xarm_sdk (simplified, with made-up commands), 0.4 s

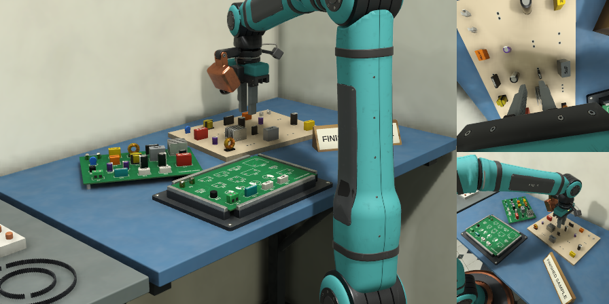R 572 -282 79, 0 1 -100, -98 18 0, 25. Base. Camera -585 1161 601, 61 -72 -33, -77 -64 -1
arm.set_servo_cartesian([571.8, -282.0, 78.7, 179.8, 0.6, -100.6])
arm.set_gripper_position(193)
base.move(0.0, 0.0, 0.0)

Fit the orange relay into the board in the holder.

arm.set_servo_cartesian([644.9, -370.5, 64.0, 179.8, 0.0, -102.4])
base.move(0.1, 0.0, 0.0)
